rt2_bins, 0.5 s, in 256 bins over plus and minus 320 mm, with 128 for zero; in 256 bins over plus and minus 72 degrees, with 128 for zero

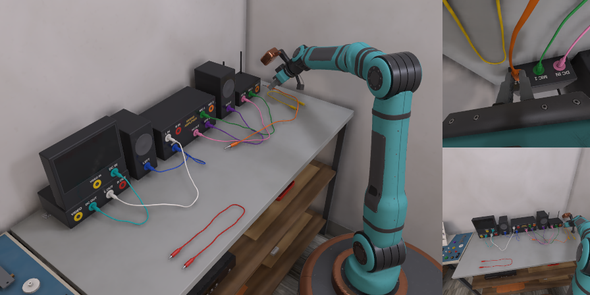R 714 -431 71, 64 -4 -77, 6 100 0, 12. Camera -19 1035 955, 46 -66 -60, -83 -56 -2

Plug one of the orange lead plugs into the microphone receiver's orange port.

0 134 128 118 128 128 127 254
